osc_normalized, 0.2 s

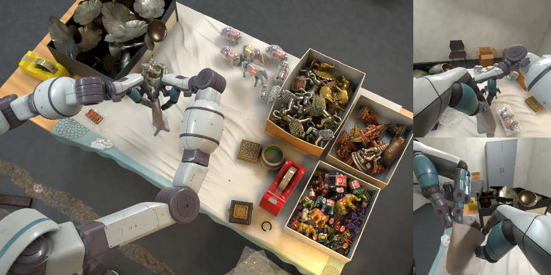R 750 -117 182, -55 28 -79, 37 93 7, 14, tips 21 34 154, 23 82 155, 9 54 93. L 697 -122 276, 7 -50 -87, -99 -14 0, 0, tips 21 -48 155, 25 -66 155, 9 -56 79. Camera 199 -725 1680, 31 23 -92, 52 -86 -4

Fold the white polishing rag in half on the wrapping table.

[0.000, 0.000, 0.000, 0.000, 0.000, 0.000, 0.77, 0.000, 0.000, 0.000, 0.000, 0.000, 0.000, 0.000, 0.000, 0.000, 0.000, 0.000, 0.000, 0.000, 0.000, 0.000, 1.00, 0.000, 0.000, 0.000, 0.000, 0.000, 0.000, 0.000, 0.000, 0.000]
